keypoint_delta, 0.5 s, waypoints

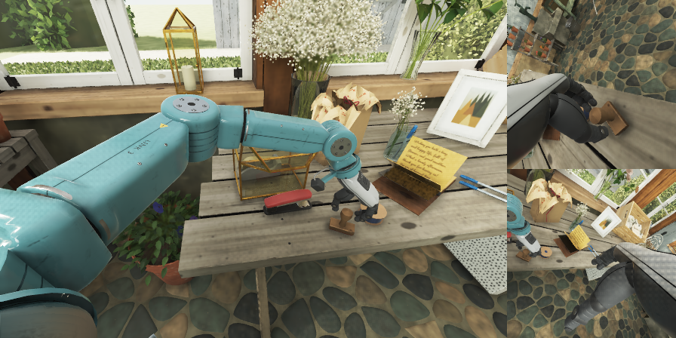R 313 88 113, 0 100 0, 60 0 80, 96, tips 15 -12 123, 21 106 124, 4 106 125. L 243 435 370, -5 98 21, -92 -13 38, 41, tips 15 -18 125, 21 -75 126, 5 -74 126. Camera 1267, 0 62 78, 100 0 0

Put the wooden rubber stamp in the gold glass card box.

R500500500 L500500500528504489472496512t500491500i500513500m500511500
